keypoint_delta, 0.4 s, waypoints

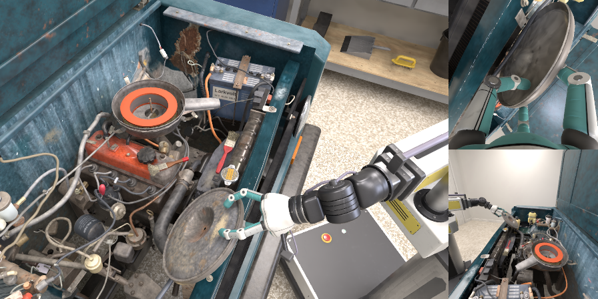R 64 725 380, -83 56 7, -55 -83 7, 46, tips 0 5 131, 37 28 147, -37 21 147. Camera 1718, 5 77 64, 100 -6 0

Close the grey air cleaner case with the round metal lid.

R484473510460454506490448501t500506495i499492500m502497500
